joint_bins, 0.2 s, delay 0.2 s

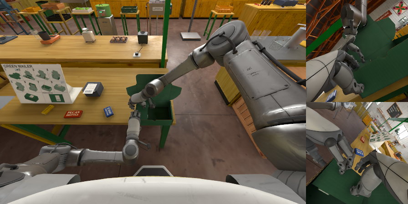R joints 97 25 -123 89 -54 3 141, 540 103 884, 17 -1 -99, 3 100 0, 52, tips 13 17 134, 25 85 135, 7 84 135, -12 85 131. L joints 21 37 -87 117 -58 -90 102, 457 95 863, 68 0 -73, -73 -5 -68, 57, tips 13 -17 134, 25 -87 136, 7 -93 136, -11 -87 132. Torso joints 771. Base. Head 0 52. Camera 130 1 1463, 62 0 -78, 0 -100 0

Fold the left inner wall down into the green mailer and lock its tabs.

123 126 127 125 127 126 126 102 129 130 127 128 126 128 128 126 128 128 126 128 125 142 124 149 125 127 123 162 128 131 128 128 124 128 128 126 129 128 123 128 128 128 128 128 128 128
